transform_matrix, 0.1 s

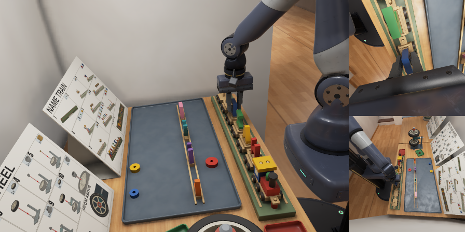R 300 -194 84, 1 0 -100, 100 0 1, 23. Base. Camera 518 661 601, -1 -85 -52, -99 7 -10
matrix: -0.001 1.000 0.005 0.300 1.000 0.001 -0.005 -0.194 -0.005 0.005 -1.000 0.084; gripper: 0.023
base: 0.000 0.000 0.000

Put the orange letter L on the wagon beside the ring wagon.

matrix: -0.001 1.000 0.006 0.301 1.000 0.001 -0.004 -0.194 -0.004 0.006 -1.000 0.085; gripper: 0.028
